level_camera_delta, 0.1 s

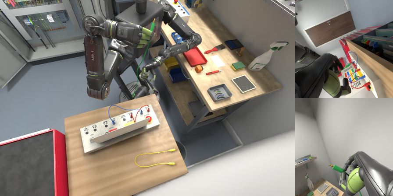R 36 363 494, 84 42 35, 52 -39 -76, 0, tips 18 37 106, 19 55 108, 7 45 63, -10 42 56, -22 42 51. L 30 767 562, -4 31 -95, 100 -2 -5, 15, tips 18 -25 106, 17 -68 108, 6 -43 74, -10 -40 66, -22 -40 59. Base. Camera 894, 3 87 50, 100 -4 0

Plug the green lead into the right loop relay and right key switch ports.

Rt500505498i501495498m500499500r500499501l500500500 L500500500t500500500i500500500m500500500r500500499l500500500 B500500500
